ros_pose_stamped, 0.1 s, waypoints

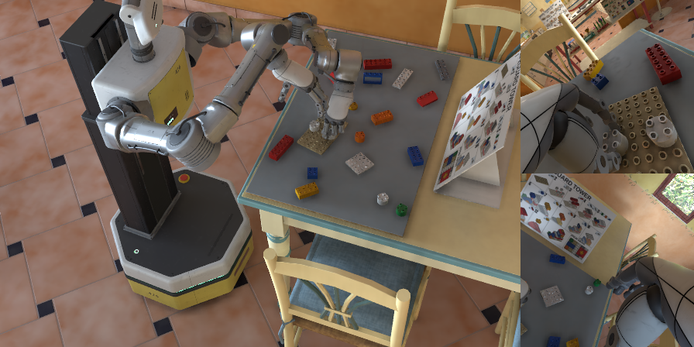R 561 -2 325, 0 0 -100, 100 0 0, 104, tips 9 -10 133, 25 112 135, 7 113 135, -11 113 131. L 590 168 36, 0 0 -100, -10 99 0, 11, tips 16 -32 133, 32 -70 135, 7 -49 68, -11 -47 60. Base. Camera 1070 -1174 1608, -31 55 -78, 91 41 -7
right_pose: {position: {x: 0.5615, y: -0.0019, z: 0.3253}, orientation: {x: 0.707, y: 0.707, z: -0.001, w: 0.000}}
right_gripper: {position: 0.1037}
right_thumb: {thumb_x: 0.0088, thumb_y: -0.0099, thumb_z: 0.1331}
right_index: {index_x: 0.0249, index_y: 0.1122, index_z: 0.1349}
right_middle: {middle_x: 0.0065, middle_y: 0.1127, middle_z: 0.1353}
right_ring: {ring_x: -0.0114, ring_y: 0.1131, ring_z: 0.1313}
left_pose: {position: {x: 0.5896, y: 0.1684, z: 0.0364}, orientation: {x: -0.051, y: 0.999, z: -0.002, w: 0.000}}
left_gripper: {position: 0.0108}
left_thumb: {thumb_x: 0.0156, thumb_y: -0.0322, thumb_z: 0.1331}
left_index: {index_x: 0.0318, index_y: -0.0698, index_z: 0.1350}
left_middle: {middle_x: 0.0069, middle_y: -0.0487, middle_z: 0.0676}
left_ring: {ring_x: -0.0111, ring_y: -0.0466, ring_z: 0.0599}
base: {forward: 0.0000, left: 0.0000, turn_left: 0.000}

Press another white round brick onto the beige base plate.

right_pose: {position: {x: 0.5625, y: -0.0025, z: 0.3248}, orientation: {x: 0.707, y: 0.707, z: -0.001, w: 0.000}}
left_pose: {position: {x: 0.5893, y: 0.1684, z: 0.0284}, orientation: {x: -0.052, y: 0.999, z: -0.001, w: -0.001}}
left_gripper: {position: 0.0001}
left_thumb: {thumb_x: 0.0196, thumb_y: -0.0632, thumb_z: 0.1211}
left_index: {index_x: 0.0214, index_y: -0.0406, index_z: 0.1225}
left_middle: {middle_x: 0.0069, middle_y: -0.0483, middle_z: 0.0679}
left_ring: {ring_x: -0.0111, ring_y: -0.0455, ring_z: 0.0611}
base: {forward: 0.0002, left: -0.0001, turn_left: -0.001}
